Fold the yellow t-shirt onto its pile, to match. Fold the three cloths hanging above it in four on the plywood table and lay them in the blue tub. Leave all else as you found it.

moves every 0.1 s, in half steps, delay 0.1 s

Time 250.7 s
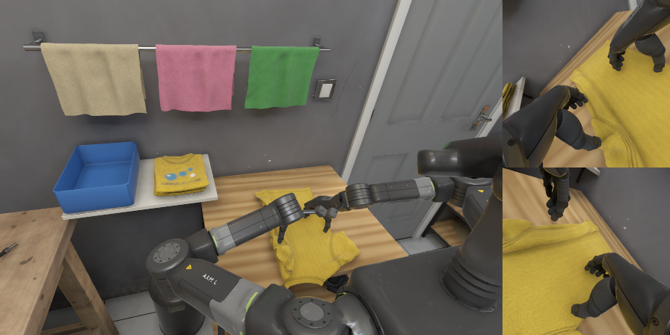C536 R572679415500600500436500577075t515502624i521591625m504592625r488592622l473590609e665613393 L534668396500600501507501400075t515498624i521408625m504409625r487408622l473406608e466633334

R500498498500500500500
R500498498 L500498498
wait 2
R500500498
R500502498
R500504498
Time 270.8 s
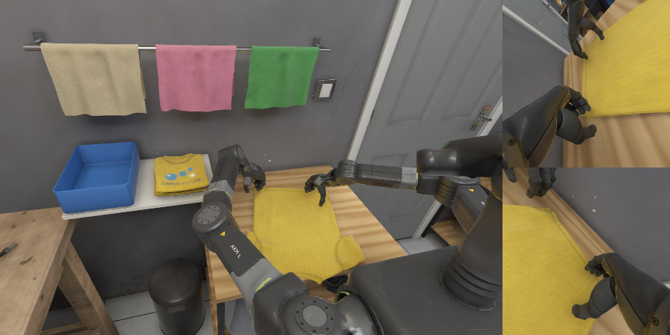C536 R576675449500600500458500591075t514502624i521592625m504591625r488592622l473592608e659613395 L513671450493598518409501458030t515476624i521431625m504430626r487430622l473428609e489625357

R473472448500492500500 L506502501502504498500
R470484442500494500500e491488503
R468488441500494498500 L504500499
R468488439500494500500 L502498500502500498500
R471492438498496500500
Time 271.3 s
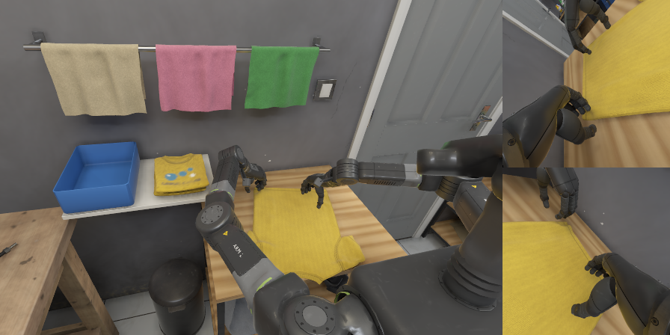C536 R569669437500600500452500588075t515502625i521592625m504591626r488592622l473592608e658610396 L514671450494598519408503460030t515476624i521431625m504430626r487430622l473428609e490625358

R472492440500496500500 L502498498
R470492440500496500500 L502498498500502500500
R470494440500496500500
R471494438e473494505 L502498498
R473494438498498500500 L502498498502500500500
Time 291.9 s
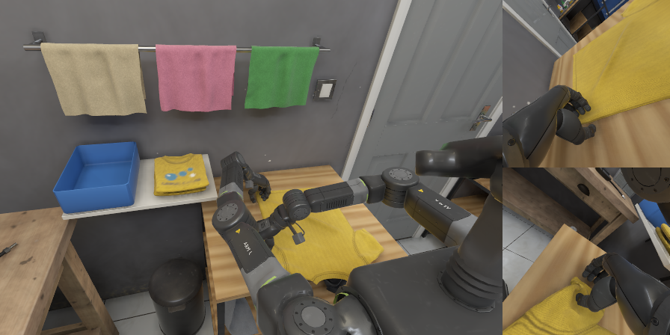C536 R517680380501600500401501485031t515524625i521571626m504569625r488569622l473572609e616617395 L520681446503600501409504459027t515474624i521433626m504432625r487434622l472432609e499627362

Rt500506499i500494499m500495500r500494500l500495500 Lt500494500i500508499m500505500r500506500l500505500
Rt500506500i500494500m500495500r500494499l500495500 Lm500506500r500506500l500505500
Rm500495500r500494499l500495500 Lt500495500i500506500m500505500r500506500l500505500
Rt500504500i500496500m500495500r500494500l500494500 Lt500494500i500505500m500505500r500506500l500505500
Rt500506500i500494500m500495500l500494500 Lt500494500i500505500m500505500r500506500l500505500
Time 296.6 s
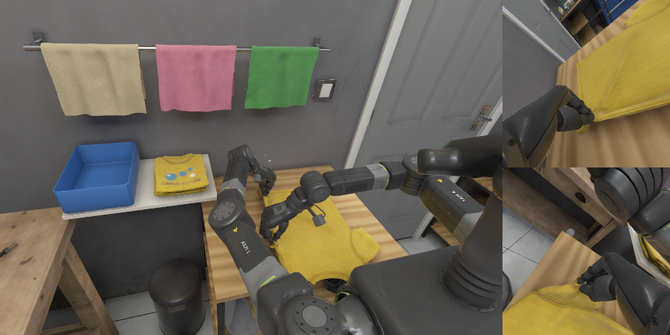C536 R527664382500600500401500485000t515541625i524551626m504551626r488547622l472549610e628607397 L525673447502600504409503459000t513457625i522454624m504447627r487453622l473451609e497625361

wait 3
R500498498
hold
R501498496
R501498496500500502500
hold
hold
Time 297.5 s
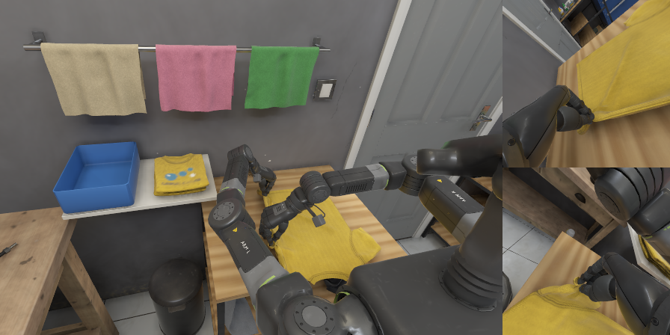C536 R527664381500600500401500485000t515541625i524551626m504551626r488547622l472549610e628607397 L525673447502600504409504459000t513457625i522454624m504447627r487453622l473451609e497625361

R508492499 L506494499
R514488501 L511492498502500502500
R522480504 L516488499504500503500
R528476505 L518486499
R532476504 L520486502504498501500
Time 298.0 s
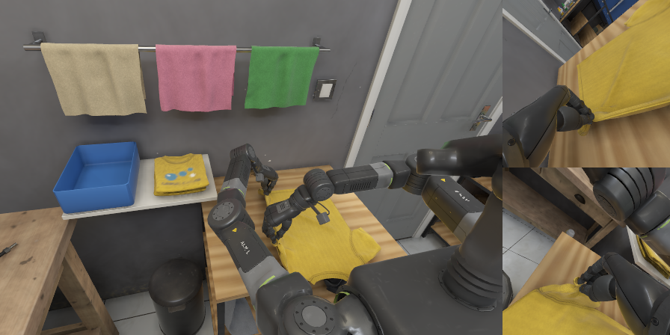C536 R531661382499600500401499485000t515541625i524551626m504551626r488547622l472549610e632606398 L528671447501600506409503459000t513457625i522454624m504447627r487453622l473451609e497625361

R534478504 L522488502
R536482504 L520492500502500500500
R536486504 L522492502502500500500
R538488505 L520492502504500503500
R538488505e535490498 L520494502
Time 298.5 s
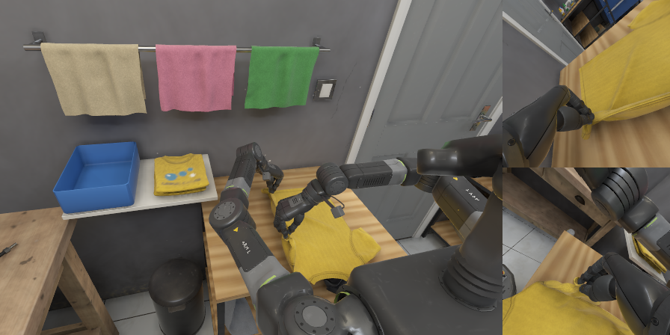C536 R539657383499600500401499485000t515541625i524551626m504551626r488547622l472549610e639604398 L532669448500600507409503458000t513457625i522454624m504447627r487453622l473451609e497625361

R538490505 L518494499502500500500
R538492505 L520496500
R538494505 L518496501
R536496504 L518498501
R535500506 L520498502502500500500
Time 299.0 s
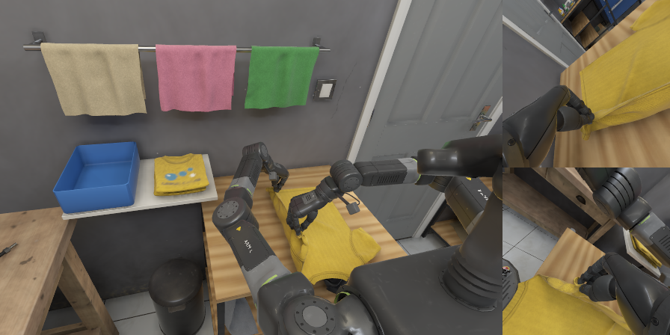C536 R549655385499600500401499485000t515541625i524551626m504551626r488547622l472549610e651603397 L538669449500600509409503458000t513457625i522454624m504447627r487453622l473451609e500625362

R538504505 L520502502
R536506504 L518502501
R536508504 L516504499
R534512504 L516504499
R534514504 L516506501
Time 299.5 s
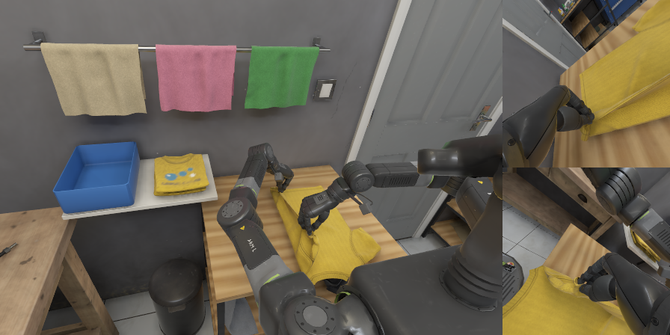C536 R558657387499600500401499485000t515541625i524551626m504551626r488547622l472549610e658605395 L542670450500600509409503458000t513457625i522454624m504447627r487453622l473451609e502625363

R532516504500500498500e532504492 L516506501
R531518506 L514508501
R528522503 L514508501
R524526502 L512508500
R522528502 L511510498
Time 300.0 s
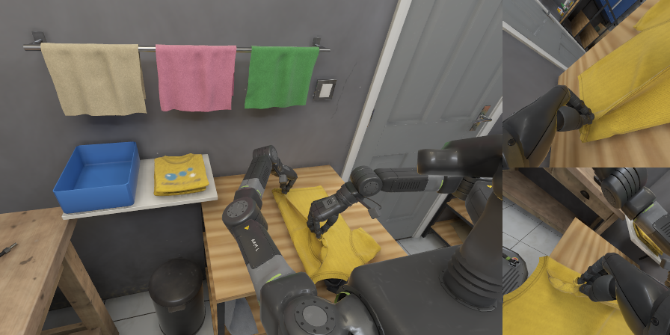C536 R567663389500600500401500485000t515541625i524551626m504551626r488547622l472549610e667608392 L546673451500600509409503459000t513457625i522454624m504447627r487453622l473451609e505627364

R520528502 L508512499
R516522501 L506510499
R510518500 L504506499
R504508499
hold
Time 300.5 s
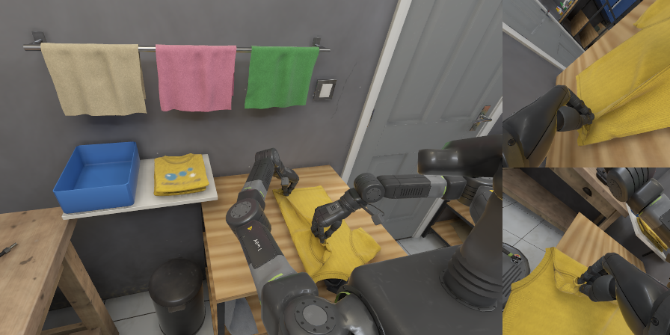C536 R570669389500600500401500485000t515541625i524551626m504551626r488547622l472549610e671611391 L548675451500600509409503459000t513457625i522454624m504447627r487453622l473451609e507628364

hold
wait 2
L497498495
R496498499
L496498497
R498498498
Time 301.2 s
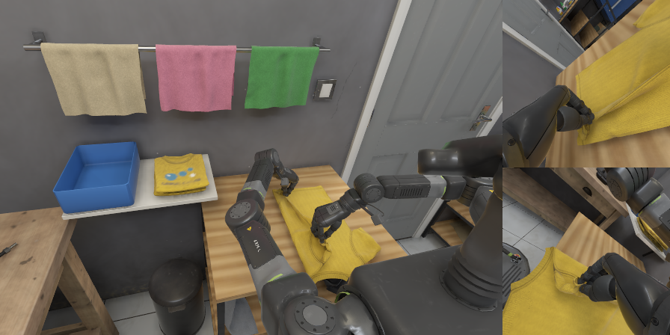C536 R570669389500600500401500485000t515541625i524551626m504551626r488547622l472549610e671611391 L547675451500600509409503458000t513456625i522454624m504447627r487453622l473451609e507628364

hold
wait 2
R496498497 L496498497
R491498496 L492498497
R487500496 L489498496498500500500
R485502495 L487496494
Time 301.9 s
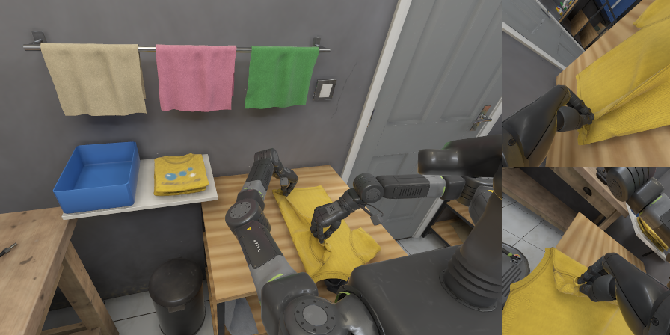C536 R569669389500600500401500485000t515541625i524551626m504551626r488547622l472549610e670611391 L547675451499600509409503458000t513456625i522454624m504447627r487453622l473451609e507628364

R485506495 L487496494498500500500
R487508496 L485498493498500500500
R492512497 L487502496
R498514498 L491504496498500498500
R500516498e496504501 L494506497
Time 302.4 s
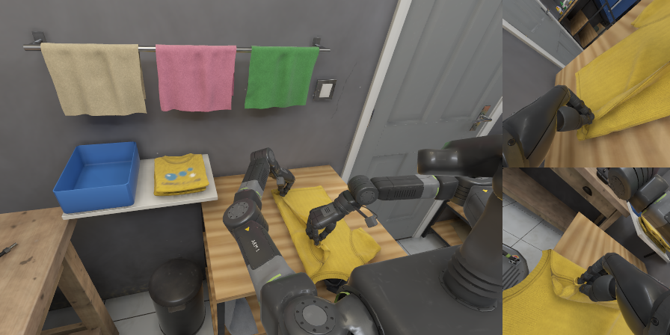C536 R566671389500600500401500485000t515541625i524551626m504551626r488547622l472549610e667612393 L543675450500600508409503458000t513456625i522454624m504447627r487453622l473451609e505628364

R500516498 L496506497498500500500
R500516498 L496508497
R500514498 L496508497m501514493
R502512498 L498508498
R500508498 L500504498
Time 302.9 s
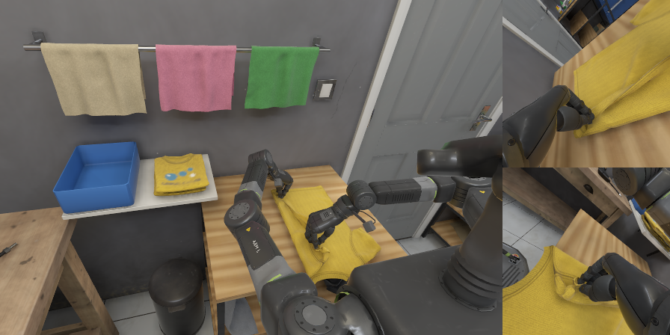C536 R566676389500600500401500485000t515541625i524551626m504551626r488547622l472549610e666614393 L542678450501600506409503458000t513456625i522454624m503447627r487453622l473451609e506628364

R500504498
hold
hold
hold
R502498498t503527487i495486494m501493496r500502500l500502500 L503498496t506472487i497512494m502511494r500498500l499498500
R506498499t502510495i497498498m500503498r499510501l499508501 L504498499t504491496i499499499m502500497r500493500l498491501
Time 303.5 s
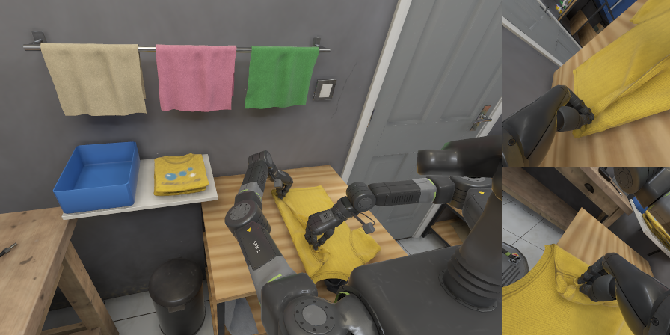C536 R567677389500600500401500485000t515541625i524551626m504551626r488547622l472549610e667615392 L543679450500600506409503458000t512456625i522454624m502447627r487453622l473451609e507629364

R508496499t501490499i499512499m500513499r499522502l499518501 L506498499t503512500i499483502m501490500r499483500l498483501
R508496499t502482500i500515500m500517500r500515500l500521500 L508496499t502520500i500478502m501488499r500482500l500483500
R508496499t502480501i499516500r501508499l501513499 L507496497t503521500i499482500m501488498r501488500
R506496499t500488501r501505498l502505499 L506496499t501515500i499485499m501490498r501491500l501493499
R506496499t500497500i500503499l501503499 L504496499t500507500i498490499m501493499r500495500l501495500
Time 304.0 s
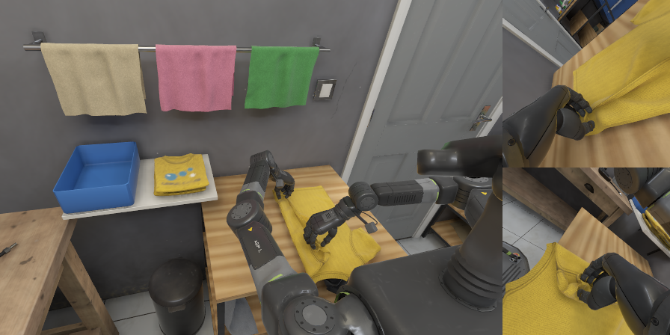C536 R569677389500600500401500485025t515527624i521566626m504568625r487565622l472569610e668615392 L544679450500600506409503458021t515471624i522435626m503434626r487435622l472433610e508629364

R506498499 L506496499t499501500
R508498499 L507496497
R508498499 L509496497t500494499i500499500r500502500l500501500
R508496499 L506496499t501488498i501504500m500502500
R506496499 L506496499t501483496i501509499m500505499
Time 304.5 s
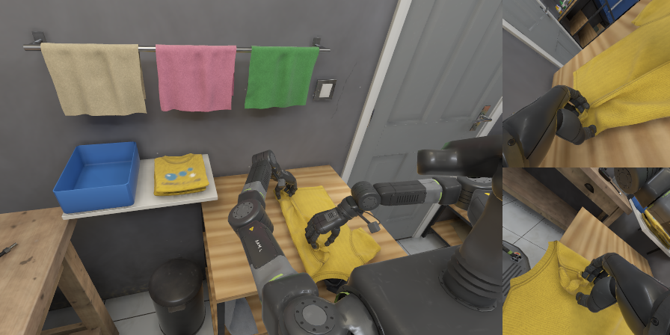C536 R571677389500600500401500485030t515524624i521569625m504570626r488570621l473572609e671615391 L546678451500600506409503458032t515474624i520425625m504427625r487431622l472429610e509628365

Lt501483495i500510499m500505499
Lt501490497m500504499r500501500l500502500
Lt499516504i500498501m500499501r500498500l500499500
hold
hold
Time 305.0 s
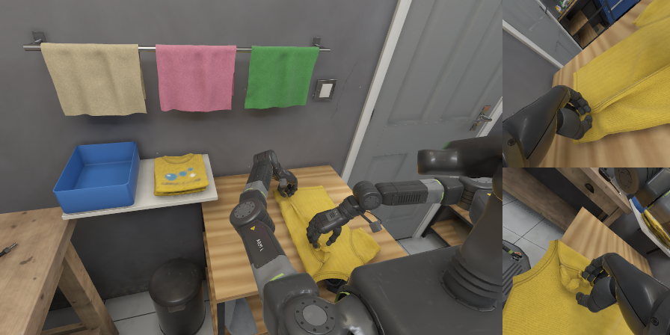C536 R572676390500600500401500485030t515524624i521569625m504570626r488570621l473572609e671614391 L547678451500600506409503458018t516465623i521433624m504432625r487431622l472430610e510628365

R508498499 L508498499
R520498502 L520498502
R534496504 L532496504
R542492506 L538492503
R544486506500502500500 L538486501500498500500e523484508
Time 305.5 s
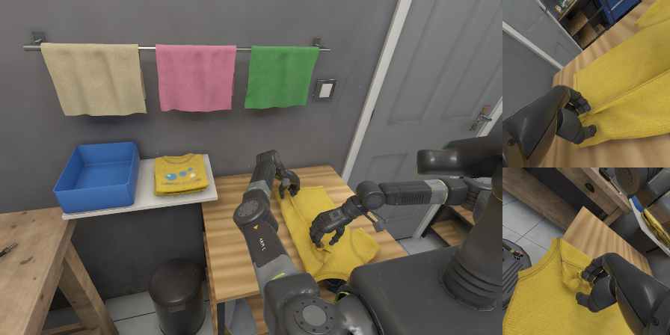C536 R577676391500600500401500485030t515524624i521569625m504570626r488570621l473572609e677614388 L552678452501600506409503458030t515476625i521431625m504431625r487430622l472429610e514627366

R540478505 L531478497e509484506
R532468504500504500500 L523466496500494500500
R528462503500506500500 L518460493500492498500
R526460503500508500500e526478482 L512458490500490498500
R526462505500510500500e526476482 L510458488500488500500
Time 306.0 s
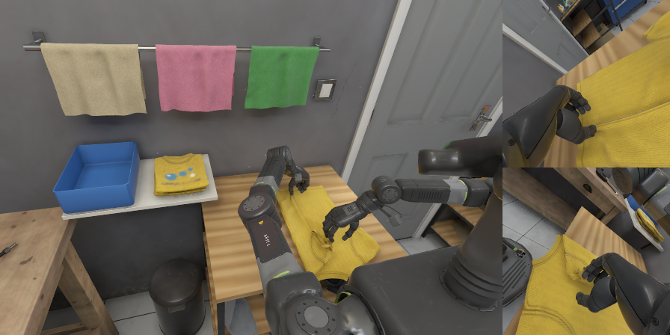C536 R586669392499600500401499489030t515524624i521569625m504570626r488570621l473572609e686610382 L559671452501600506411503454030t515476625i521431625m504431625r487430622l472429610e512624367

R529464507500510500500 L507460485500486500500
R533468510500512500500 L503464482500486500500
R532468514500512498500 L499466482498486500500
R530470516500514498500 L498468479498486500500
R531472522500514500500 L494470479498484500500
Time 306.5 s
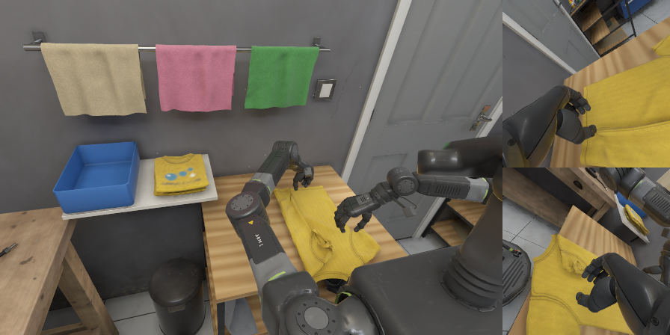C536 R594661395499600500400499498030t515524624i521569625m504570626r488570621l473572609e692607377 L560663449500600505417503445030t515476625i521431625m504431625r487430622l472429610e506622365

R530474524500516500500 L492470478496484499500
R530474526500516500500 L490472476496482499500
R530476526500516500500 L489474474496482499500
R529478530500516500500 L485478473496482499500
R527480529500518498500 L482478474496482499500
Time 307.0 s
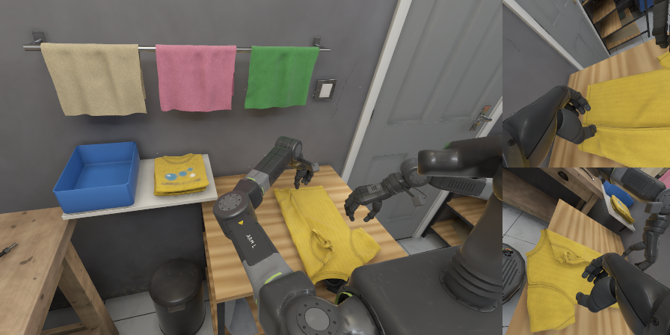C536 R602655401499600500401499512030t515524624i521569625m504570626r488570621l473572609e698605372 L559656443499600503426501432030t515476625i521431625m504431625r487430622l472429610e498620363

R522484524500516498500 L484482477496484499500
R515488517500510500500 L487486481496488499500
R506494509500506500500 L492492488
L497496495500498500500
R498498498
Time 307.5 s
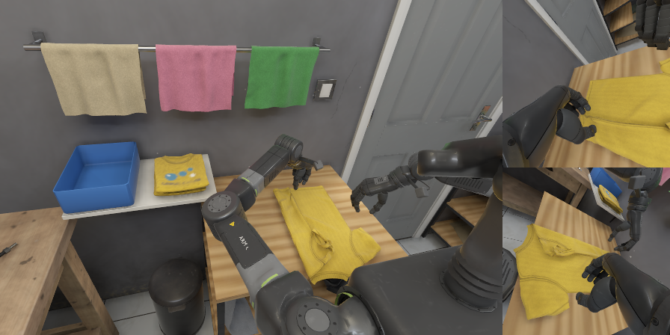C536 R607652407499600500403499523030t515524624i521569625m504570626r488570621l473572609e700605369 L555652438500600499435499424030t515476625i521431625m504431625r487430622l472429610e492619360

hold
L499498496t500495500i500501500m500503500r500504500l500503500
R501500496500502500500 L499498486500504498500t500493499i500504500m500505500r500506500l500505500
R501504494500506500500 L499500473500508498500r500506500l500505500e483500491
R502508490500512500500 L501502460502514498500t500496500i500504500m500505500l500504500
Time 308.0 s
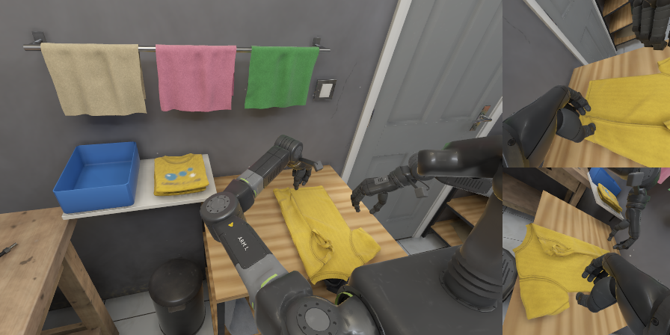C536 R607652407500600500403500525030t515524624i521569625m504570626r488570621l473572609e700605369 L555652437500600500434500425022t515471624i521433625m504434625r487434622l472432610e491619360

R502510488500516500500 L503504450502516498500t500501500i500499500m499500500
R504514489500516500500 L502508445500518498500t501495499i500502500m500501500
R504514489500518500500 L502510443500518498500t500499500i500501500m500501500
R504514489500518500500 L504510444500518498500t500497500
R502514488500518500500 L504512446500518498500t501491498i500504499m500503499
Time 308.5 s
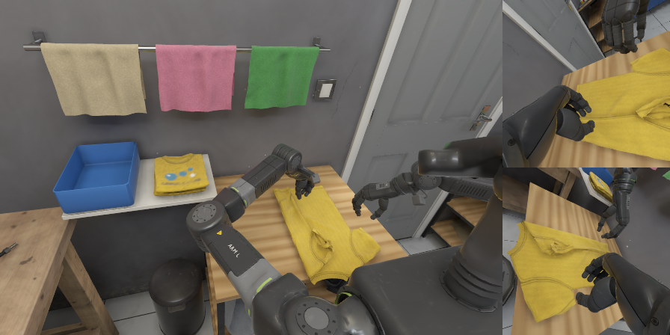C536 R609656405499600500408499540030t515524624i521569625m504570626r488570621l473572609e703606366 L556655422502600501422502437016t515467624i521436625m504437625r487437622l472435610e483623354

R502516486500516500500 L504512446500518498500t500501500i500501500m500501500
R502518486500516500500e505498493 L502514445501516496500
R504518489500518498500 L503516448501516496500m500499501
R502518488500518498500 L503516448503516496500m500499500
R504520487500518500500 L504518446502518498500
